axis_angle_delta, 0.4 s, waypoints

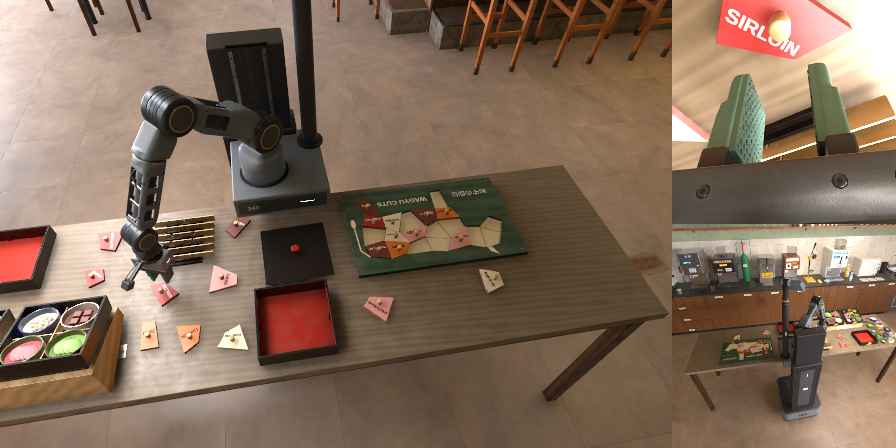R 339 -335 53, 0 0 -100, -39 -92 0, 32. Base. Camera 1135 42 1148, -63 11 -77, 18 98 0

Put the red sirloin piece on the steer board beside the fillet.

position: 0.0 -0.2 -1.2; rotation: -0.38 0.07 -0.92 0.7
base: 0.0 0.0 0.0
